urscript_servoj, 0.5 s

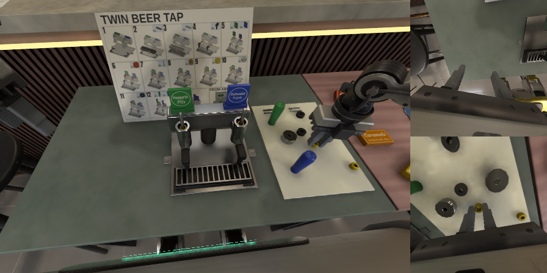R joints 94 82 -112 120 -99 74 -126, 337 -358 27, 0 0 -100, -26 -96 0, 18. L joints 96 72 -74 128 -75 106 -142, 321 274 210, 0 0 -100, -35 -94 0, 59. Torso joints 332. Base. Head -6 55. Camera 112 -8 428, 57 -6 -82, -10 -99 0
servoj([1.6381, 1.4385, -1.9481, 2.0933, -1.7250, 1.2959, -2.1990]) # right
rq_move(212) # right
servoj([1.6725, 1.2517, -1.2928, 2.2302, -1.3066, 1.8435, -2.4741]) # left
rq_move(117) # left
set_torso([0.332])
set_base([0.000, 0.000, 0.0000])
set_head([-0.1049, 0.9612])

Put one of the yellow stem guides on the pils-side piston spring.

servoj([1.8629, 1.3894, -1.9250, 2.2723, -1.5765, 1.4853, -1.9998]) # right
rq_move(219) # right
servoj([1.6601, 1.2500, -1.2779, 2.2294, -1.3076, 1.8485, -2.4729]) # left
set_head([-0.1076, 0.9597])
